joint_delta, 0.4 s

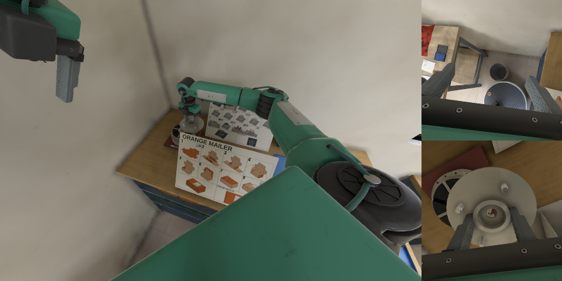R joints 75 35 -79 75 -102 89 102, 703 -248 180, -1 0 -100, -89 -45 1, 55. L joints 151 15 -106 106 134 -115 -66, 379 99 618, 10 59 -80, 64 -66 -40, 110. Torso joints 806. Base. Head -30 49. Camera 125 -40 714, 57 -33 -75, -50 -87 0

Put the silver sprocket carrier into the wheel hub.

R509373494305487473435490 L501499501501502500502500 B500500500 E501500
